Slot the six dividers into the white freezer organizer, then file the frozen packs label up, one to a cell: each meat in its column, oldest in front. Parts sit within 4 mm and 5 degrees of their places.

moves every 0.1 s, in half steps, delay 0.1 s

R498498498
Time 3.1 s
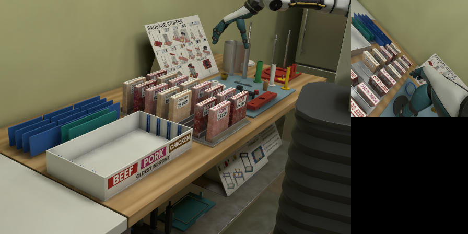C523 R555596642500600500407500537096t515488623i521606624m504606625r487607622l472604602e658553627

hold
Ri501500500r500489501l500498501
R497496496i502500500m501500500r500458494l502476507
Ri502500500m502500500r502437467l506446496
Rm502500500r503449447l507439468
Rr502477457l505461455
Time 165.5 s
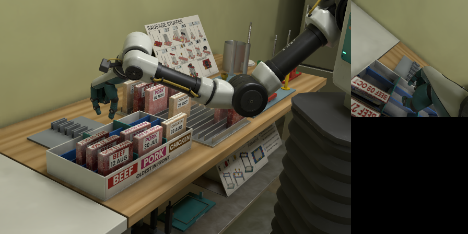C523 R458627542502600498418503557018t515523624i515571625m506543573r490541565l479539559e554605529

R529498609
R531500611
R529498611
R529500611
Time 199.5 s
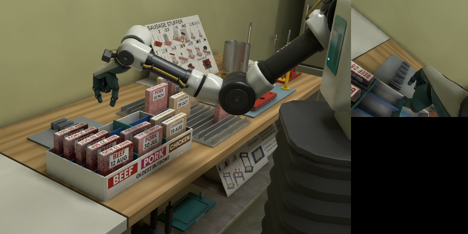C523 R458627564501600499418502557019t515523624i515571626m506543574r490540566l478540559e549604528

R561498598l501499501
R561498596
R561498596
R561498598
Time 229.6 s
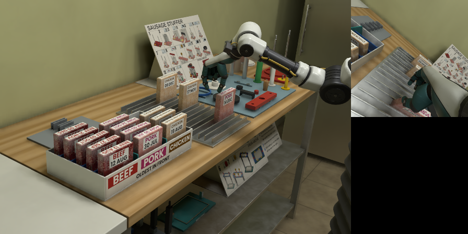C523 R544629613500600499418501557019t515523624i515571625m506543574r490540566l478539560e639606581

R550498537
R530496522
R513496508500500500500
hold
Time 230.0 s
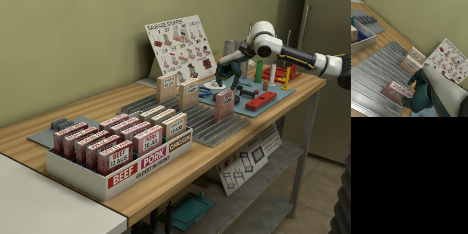C523 R553629620500600500418500557019t515523624i515571625m506543574r490540566l478539560e650600590

hold
hold
hold
R500498500
hold
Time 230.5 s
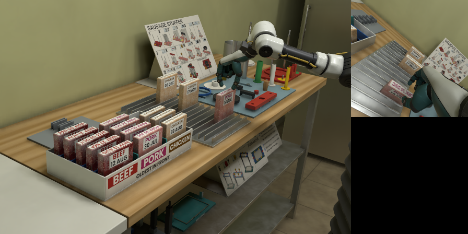C523 R553629620500600500418500557019t515523624i515571625m506543574r490540566l478539560e650600590

R500498498
hold
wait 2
R500524498t500504500i500496500
R500548498
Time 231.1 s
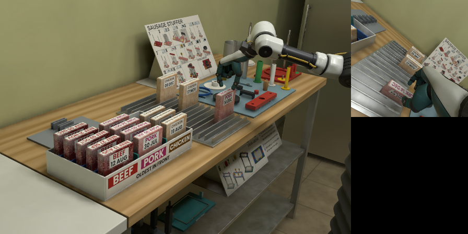C523 R553629620500600500418500557019t515523624i515571625m506543574r490540566l478539560e650600590

R499542496t500504500i500496500
R499518496t500503500i500496500
Rt500503500i500496500
R502498498t500503500i500496500
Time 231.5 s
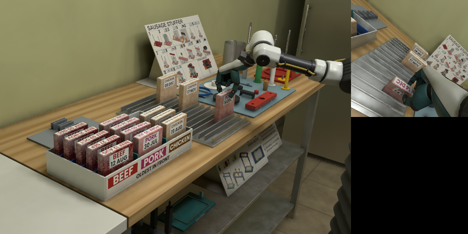C523 R553637620500600500418500557012t515528624i516566625m506543574r490540566l478539560e650604587

Rt500503500i500496500
Rt500504500i499500500
Rt500503499i500496499
Rt500507498i501491497m500500498r500500498l501501498
R500494498t501512496i503485495m500500497r500500497
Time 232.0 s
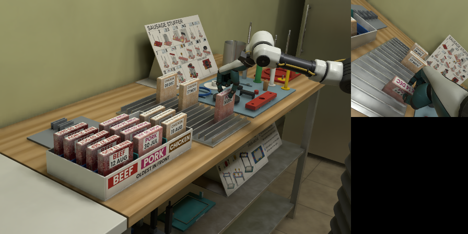C523 R553637620500600500418500557009t515530624i515564626m506543574r490540566l478539560e650604587

R500482498m500500497l501501497
R500460498t501513496m500500497r500500497
R500426498m500500497r500500497l500500498
R502400498i501487496m500500497l500500498
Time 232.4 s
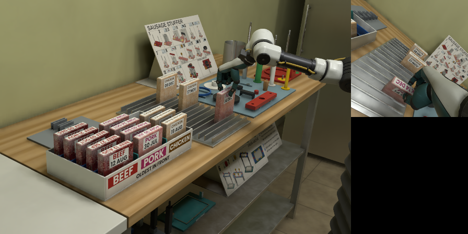C523 R553632620500600499418500558007t516531624i516562625m507544570r490540562l479540556e650601590

R502384498m500500497r500500497l500500498
R499384496
R492400485m500500497r500501497l500501498
R480418473
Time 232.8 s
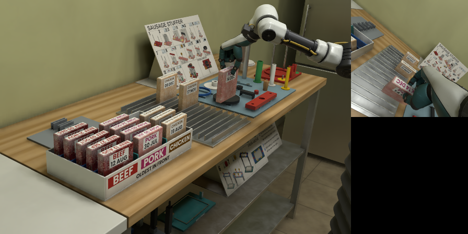C523 R553610620500600500418500558007t516531624i515562625m507544567r490540559l479540554e646591597

R460448451m500500497l500501498
R443474430m500501498r499501499l500501498
R430492414
R425496408
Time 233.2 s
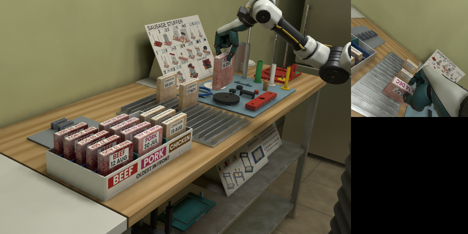C523 R543601609500600499418500557008t515531624i515563625m507544564r490542557l478542552e624601579

R425498406m500501499r500501499
R429498408502502500500
R432498409
R429496408
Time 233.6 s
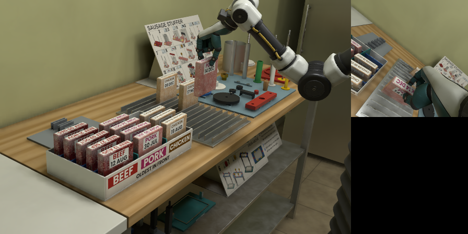C523 R527602591500600500419501558008t515531624i515563625m507545563r490542556l478542551e605602554

R427496408
R427498408
R430498410
R430498410500502502500
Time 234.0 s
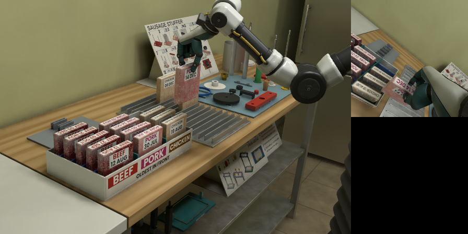C523 R511602572501600500419501558008t515531624i515563625m507545563r490542556l478542551e594595536

R430496410
R430496412
R437496419
R447496431
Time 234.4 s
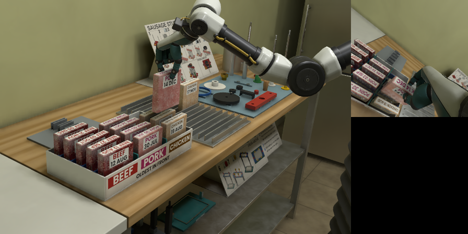C523 R496603554500600500419500559008t516531624i515563625m507545563r490542556l478542551e587584524

R464496451
R479496469
R494496485
hold
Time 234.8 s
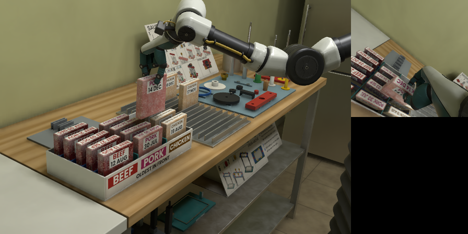C523 R489603545500600500419500559008t515531624i515563625m507545563r490542556l478542551e584579521

hold
R502494498
hold
hold
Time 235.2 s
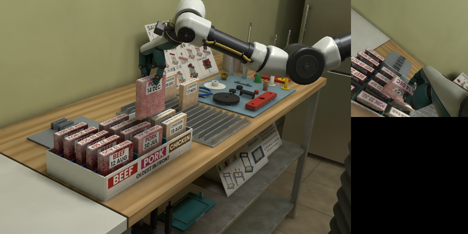C523 R488603545500600500419500559008t515531624i515563625m507545563r490542556l478542551e584579521

B505499500
B513498500
B521497501
B529496501
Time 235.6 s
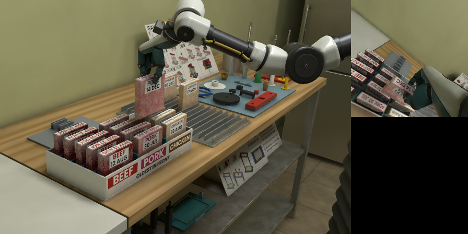C523 R486602545499600500419500559008t515531624i515563625m507545563r490542556l478542551e579578522

B535495501
B539495501
B540495501
B539495501
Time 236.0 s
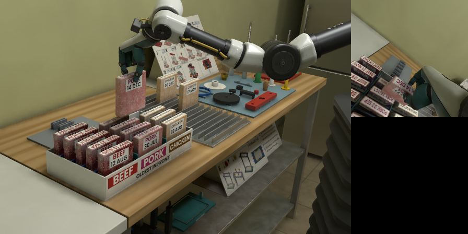C523 R469603549500600500419500559008t515531624i515563625m507545563r490542556l478542551e563578526

B536495501
B530495501
B524496501
B515498500
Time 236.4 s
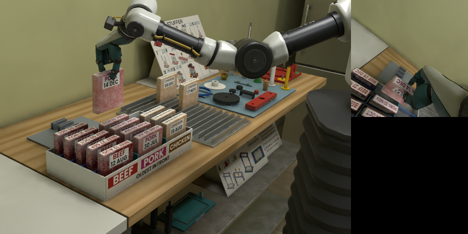C523 R456603551500600500419500558008t515531624i515563625m507545563r490542556l478542551e553579528

B507499500
hold
hold
hold
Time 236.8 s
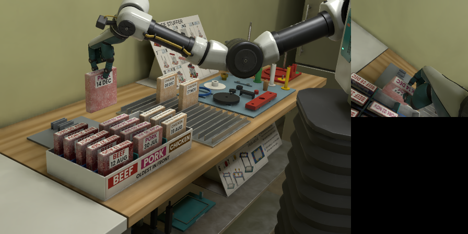C523 R452603552500600500419500558008t515531624i515563625m507545563r490542556l478542551e549579529

hold
hold
hold
hold
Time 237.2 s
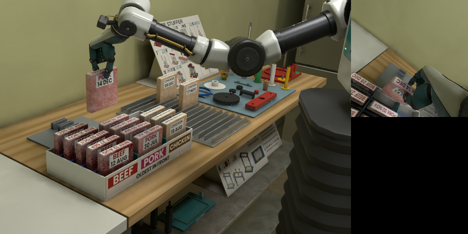C523 R452603552500600500419500558008t515531624i515563625m507545563r490542556l478542551e548578529

hold
hold
hold
R506512497500500498500
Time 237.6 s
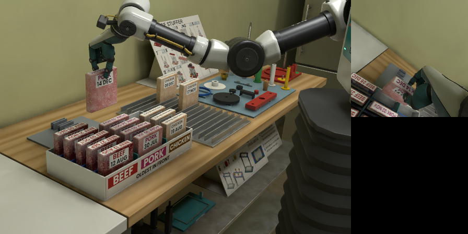C523 R452603552500600500419500558008t515531624i515563625m507545563r490542556l478542551e549579529

R508532499498498498500
R508566499
R506590499500500500500
R504604497
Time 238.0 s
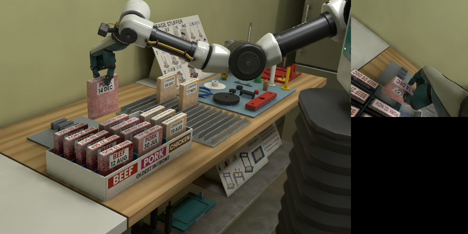C523 R453613552501600499418501558008t515531624i515563625m507545563r490542556l478542551e551584530

R502600498
R504582497
R504562497
R502536498
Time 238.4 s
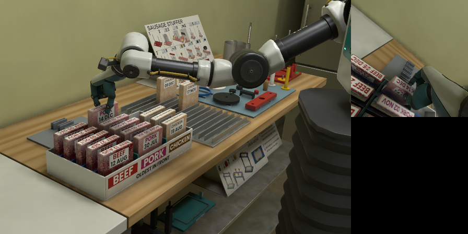C523 R453634552501600499418502558008t515531624i515563625m507545563r490542556l478542551e553587531

R504520497
R502504498
R503502495
hold
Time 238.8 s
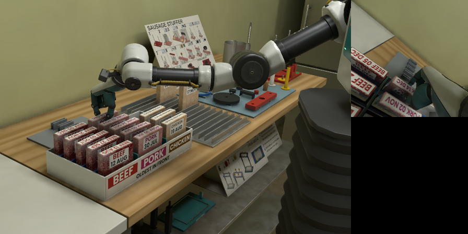C523 R453638552501600499418501558008t515531624i515563625m507545563r490542556l478542551e553587531

hold
R502504498t500509498i502490497
Rt500503499i501496499
Rt500499500i500501500
R502500498t500497500i499503500
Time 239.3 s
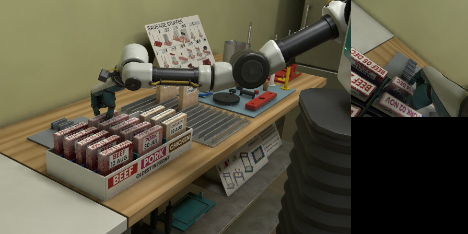C523 R453638552501600499418501558009t515530624i516563625m507545563r490542556l478542551e553587531

R502486498t501496500i500505500
R502466500t501494500i500506500m500498503r500500503l501498502
R504446501t500495500m500499504r500499504l501497503
R507436509t500498500m500499508r500498507l500499504
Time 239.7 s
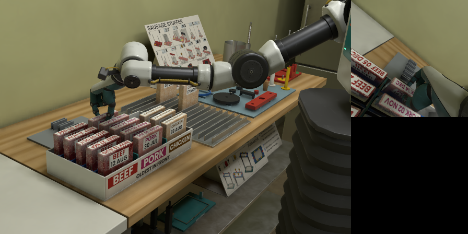C523 R453634553501600499418501558017t516524624i515569625m507544564r490542558l479541552e553587531

R520450525m500499507r500500504l500499503
R537474547m499500506r500500504
R553492567m499500502r500500502l500500502
R563496581m500500502r500500502l500500502
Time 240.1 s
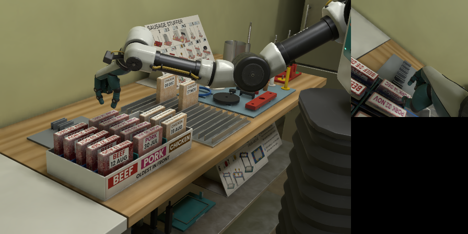C523 R458626560501600499418501558019t515523624i515570625m506543572r490541563l478539556e557594535

R568500587r500500502
R568500589l501500502
R568500587r500499501
R568498585l501500502
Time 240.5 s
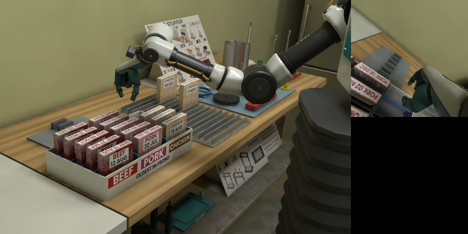C523 R470627576500600499418501558018t515523624i515570625m507543574r490541565l478539558e564602543

R568498585l500500501
R566500587
R568500587
R568498585
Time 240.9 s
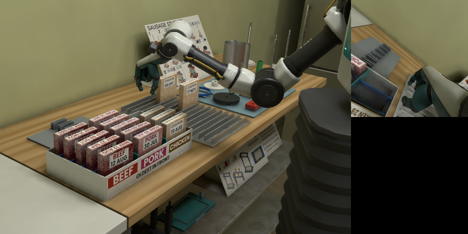C523 R486628597501600499418501558018t515523624i515570625m507543574r490540566l479539559e578609563

R568498587
R568500587
R568500587500498502500
R566498585
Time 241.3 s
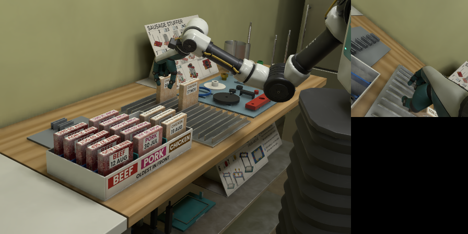C523 R501628616501600499418501558018t515523624i515570625m507543574r490540566l479539559e594608583

R568498587
R566498585
R560498574
R550496561
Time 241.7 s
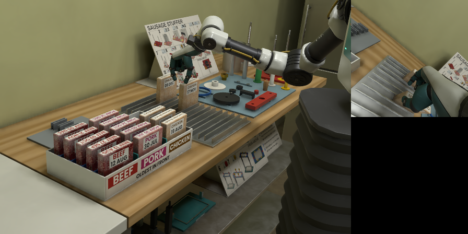C523 R513629632500600499418501557018t515523624i515570625m507543574r490540566l479539559e609601598

R535498543
R520498527
R510498511
hold
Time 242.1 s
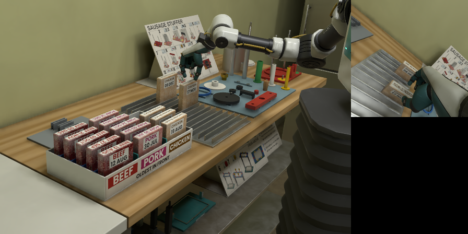C523 R521629643500600499418500557018t515523624i515570625m507543574r490540566l479539559e619590608

hold
hold
R500524498t500504500i500496500
R500546498502500500500
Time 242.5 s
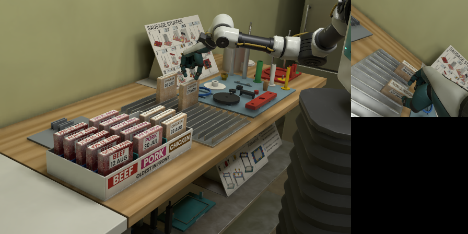C523 R521631643500600499418500557017t515524624i515570625m507543574r490540566l479539559e619591607

R500540498i500496500
R500516498t500503500i500496500
R500504498i500496500
Rt500503500i500496500
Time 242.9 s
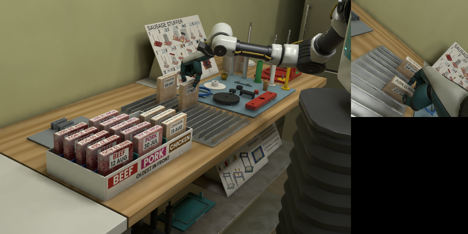C523 R521637643500600500418500557011t516528624i515565625m507543574r490540566l479539559e618595604

Rt499503500i500495500
Ri499500500
Rt500503499i501495498
Rt501508498i502490497m500500498r500500497l500500498
R502494498t501513496i502485495m500500497l501500497
